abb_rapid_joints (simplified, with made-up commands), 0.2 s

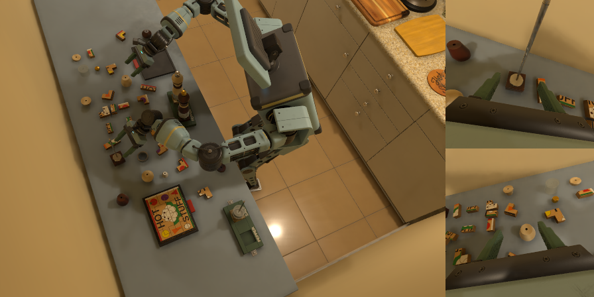R joints 124 49 -105 94 -120 39 46, 692 -248 121, 74 22 -64, 30 -96 1, 73. L joints 112 18 -91 69 -143 74 81, 753 168 96, 71 28 -64, 37 -93 0, 78. Torso joints 408. Base. Camera 556 882 1514, -16 -42 -90, -98 15 10
T_ROB_R: MoveAbsJ [123.7,49.2,-104.6,94.5,-120.3,39.1,45.8], v10, fine, tool0;
T_ROB_R: g_MoveTo 73.5;
T_ROB_L: MoveAbsJ [111.6,18.1,-90.6,68.6,-142.8,74.1,81.3], v10, fine, tool0;
T_ROB_L: g_MoveTo 78.1;
Set_torso [407.9];
Set_base [0.0,0.0,0.0];

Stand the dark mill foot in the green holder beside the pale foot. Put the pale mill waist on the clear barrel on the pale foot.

T_ROB_R: MoveAbsJ [119.5,49.2,-104.2,93.2,-125.2,37.1,48.6], v200, fine, tool0;
T_ROB_L: MoveAbsJ [111.5,18.4,-90.6,68.8,-142.9,74.1,81.3], v20, fine, tool0;
Set_base [-0.3,0.1,0.0];
